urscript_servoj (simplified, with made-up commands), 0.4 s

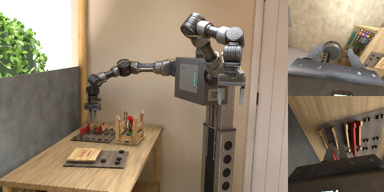R joints 92 38 -126 53 -62 21 -126, 611 -492 90, 0 0 -100, -83 56 0, 16. L joints 133 12 86 112 65 36 19, 280 611 383, -1 0 -100, 89 -46 -1, 80. Torso joints 778. Base. Camera 1182 1769 618, -39 -91 -15, -92 39 2
right: servoj([1.6142, 0.6597, -2.1958, 0.9291, -1.0893, 0.3712, -2.1985])
right: rq_move(219)
left: servoj([2.3269, 0.2103, 1.5080, 1.9513, 1.1332, 0.6321, 0.3370])
left: rq_move(70)
set_torso([0.778])
set_base([0.000, 0.000, 0.0000])

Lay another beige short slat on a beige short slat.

right: servoj([1.5432, 0.6368, -2.1959, 0.8792, -1.0351, 0.3712, -2.2005])
set_base([0.000, 0.000, 0.0001])
